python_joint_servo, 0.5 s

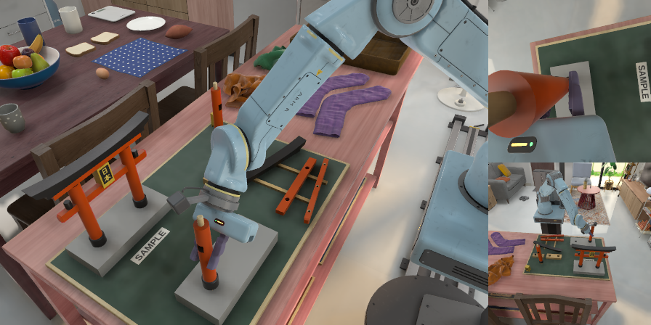R joints -31 48 12 92 61 33 58, 499 487 136, -2 71 -71, 100 2 0, 24. Torso joints 540. Base. Camera 232 748 660, 41 -63 -66, -85 -52 -3
arm.servo_j([-0.542, 0.846, 0.202, 1.608, 1.056, 0.582, 1.007])
arm.gripper.move(0.024)
torso.move(0.540)
base.move(0.000, 0.000, 0.000)

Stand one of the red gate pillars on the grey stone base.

arm.servo_j([-0.534, 0.860, 0.214, 1.611, 1.074, 0.568, 0.984])
arm.gripper.move(0.000)
